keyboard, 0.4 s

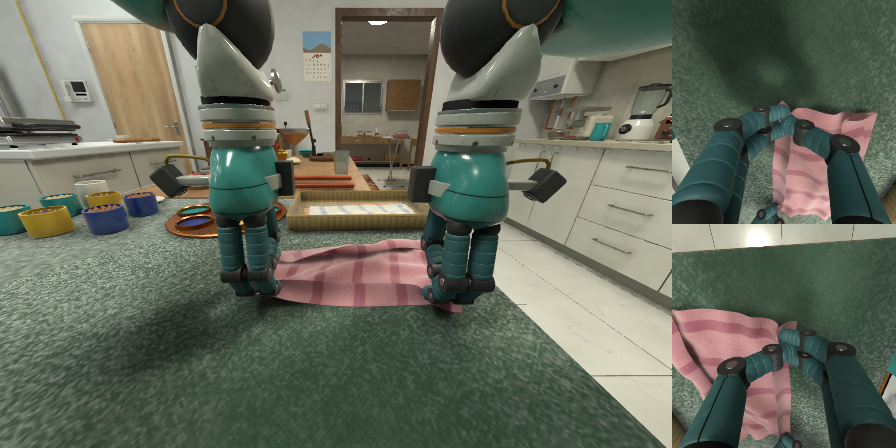R 114 160 205, 1 100 1, 0 1 -100, 0, tips 0 5 138, 12 4 142, -12 2 142. L -81 157 212, 1 100 0, 0 0 100, 0, tips 0 5 141, 12 -3 143, -12 -2 144. Base. Head 0 22. Camera 181, 0 38 93, 100 0 0

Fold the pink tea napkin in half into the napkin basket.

R> a1 r21 w4 thumb 0 -7 9 index 0 4 6 middle 0 4 6 L> r18 w3
